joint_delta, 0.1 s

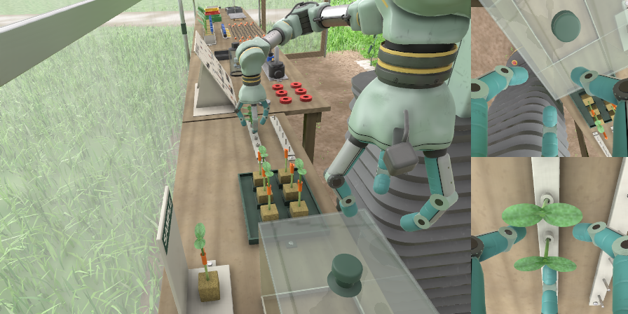R joints 72 68 -89 111 -130 93 47, 413 -381 47, -1 0 -100, -86 51 0, 58, tips 0 -37 147, 32 19 147, -32 19 147. L joints 137 68 -121 127 -105 111 20, 347 333 289, 0 0 -100, 100 1 0, 54, tips 0 35 147, 30 -18 147, -31 -17 147. Torso joints 397. Base. Camera 520 596 539, -3 -84 -54, -99 8 -7

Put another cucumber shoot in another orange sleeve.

R495499500500498494503501t500500500i500500500m500500500 L501501500501500500500501t500500500i500500500m500500500 B500500500
